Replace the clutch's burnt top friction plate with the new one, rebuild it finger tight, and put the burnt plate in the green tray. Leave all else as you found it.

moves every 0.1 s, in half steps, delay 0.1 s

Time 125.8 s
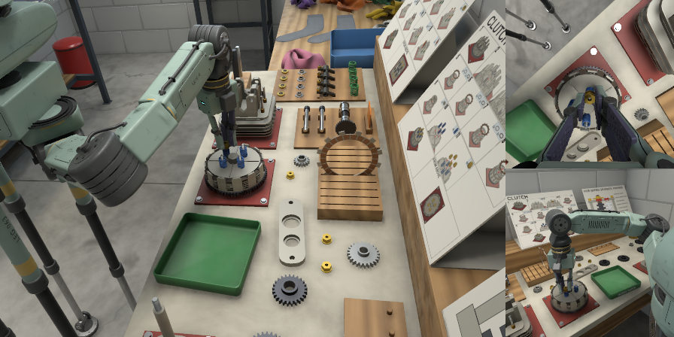C538 R468643465500600500565500576016e432602384

R500500500500384500500e502502500
R500500500500382500500e500498500
R500500500500382500500e498498500
R500500500500382500500e498498500
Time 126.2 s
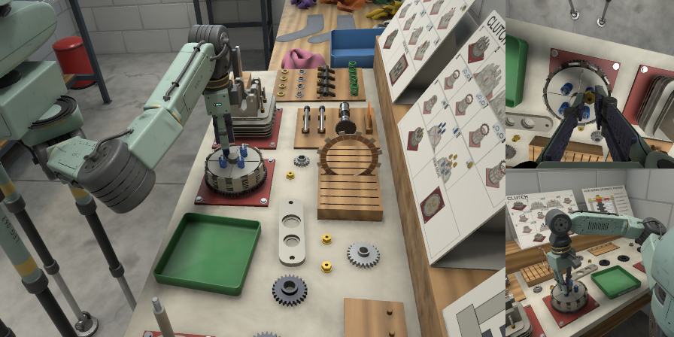C538 R468643465500600500483500599016e434604384

R500500500500384500500e500500500
R500500498500382500500e498498500
R500500498500384500500e500500500
R500500498500384500500e502504500
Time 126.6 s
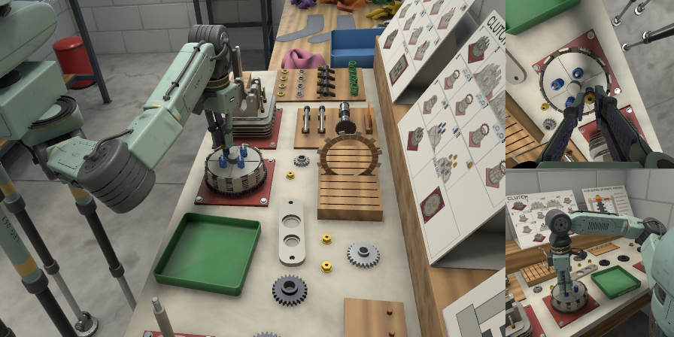C538 R468643465500600500409500541016e434604384

R500500498500382500500e500500500
R500500498500382500500e500500500
R500500498500384500500e500500500
R500500498500382500500e498498500
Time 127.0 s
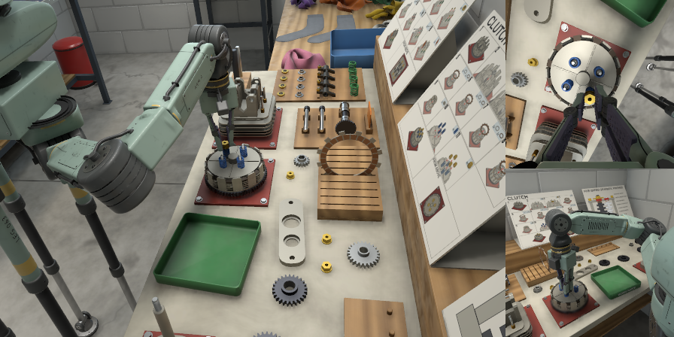C538 R468643465500600500406500467016e434604384

R500500498500382500500e500500500
R502500499500382500500e498498500
R502500499500382500500e500500500
R502500499500382500500e502504500
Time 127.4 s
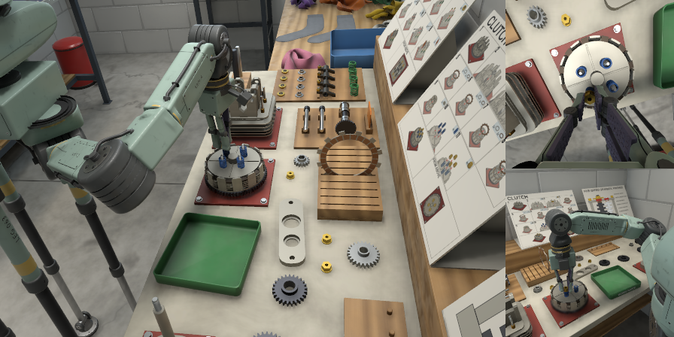C538 R468643465500600500464500407016e434604384

R502500499500382500500e500500500
R502500499500382500500e506510501
R502500500500380500500e518532502
R502500500500390500500e518532502
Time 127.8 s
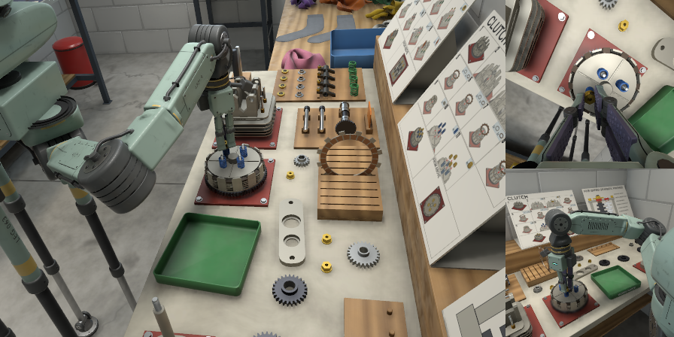C538 R468643465500600500549500413016e434605384

R502500500500428500500
Re500500500
hold
hold
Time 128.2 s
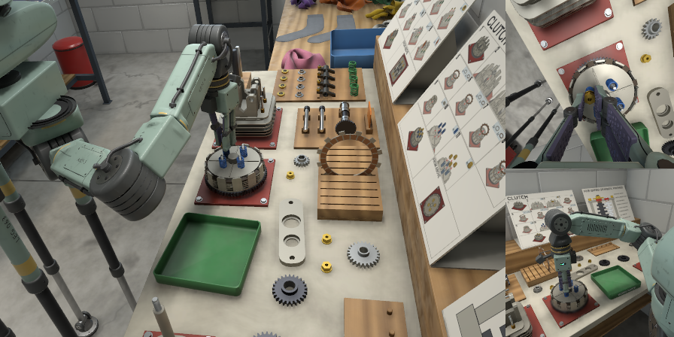C538 R468643465500600500586500449016e437609384

R502500500500548498510
R502500500500598498507e476456496
R502500500500618500500e467438498
R500500500500618500500
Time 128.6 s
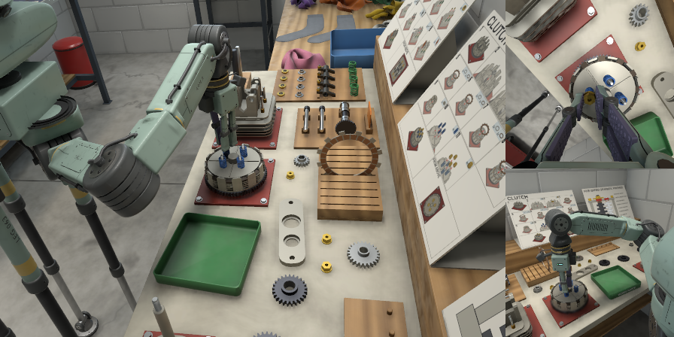C538 R468643465500600500555500416023e432601384

R498500500500616500500
R500498500500620500500e485476501
R500498500500620500500e497498497
R500500500500618498500e503508497
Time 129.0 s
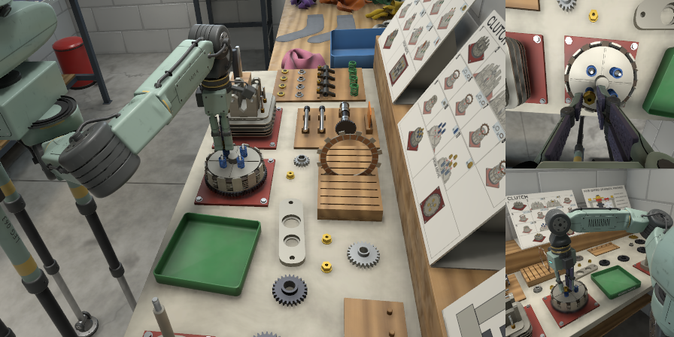C538 R468643465500600500483499402023e429595384

R500502500500616500500e499502498
R500500500500616500500e500502500
R500500500500620500500e498498500
R500500500500616500500e496494499
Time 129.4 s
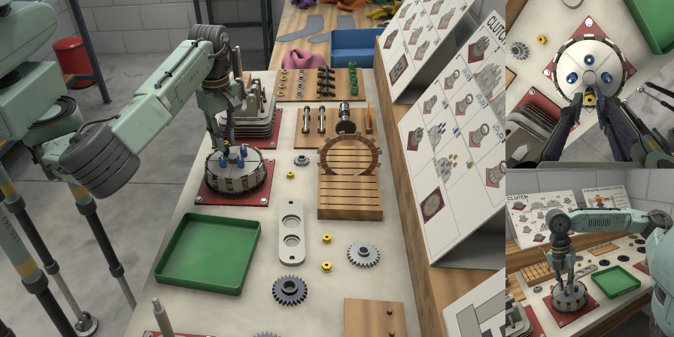C538 R468643465500600500413500450023e429596384

R500500500500618500500e500500500
R500500500500618500500e502506499
R500500500500620500500e500500500
R500500500500618500500e500500500
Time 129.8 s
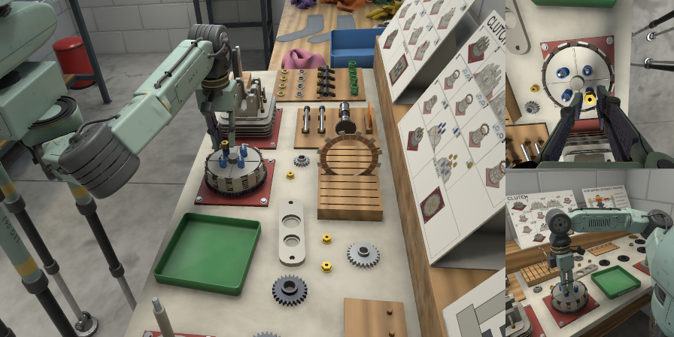C538 R468643465500600500406500533023e429596384

R500500500500616500500e504508499
R500500500500616500500e498496500
R500500500500620500500e498496500
R500500500500618500500e500500500
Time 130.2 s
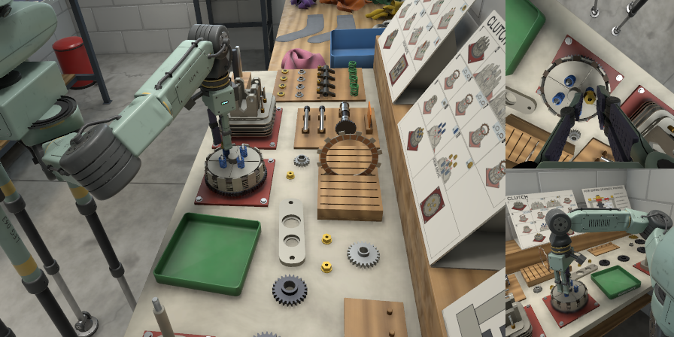C538 R468643465500600500476500597023e429595384

R500500500500616500500e500500500
R500500500500618500500e500500500
R500500500500616500500e504508499
R500500500500608500477e498498500
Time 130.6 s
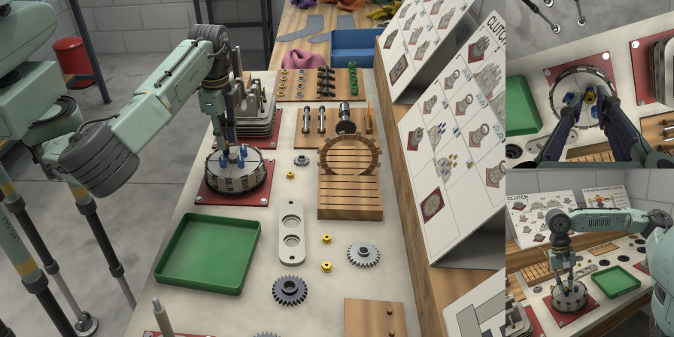C538 R468643465500600500549500587023e429595384

R500500500500568500500
R500500500500526500500
hold
hold
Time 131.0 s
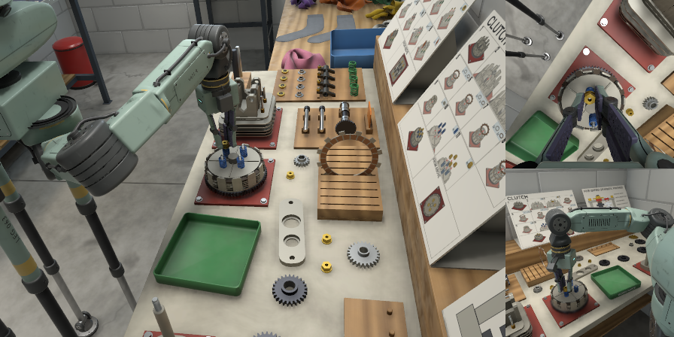C538 R468643465500600500586500550017e429594384

hold
R500500500500492500500
R500500500500452500500
R500500500500408500500
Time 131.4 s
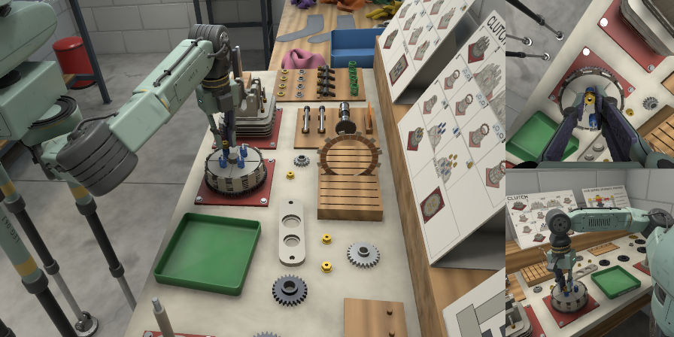C538 R468643465500600500583500556016e430597384

R500500500500386500500e530556497
R500500500500384500500e513524499
R500500500500384500500e506512500
R500500500500382500500e502506499
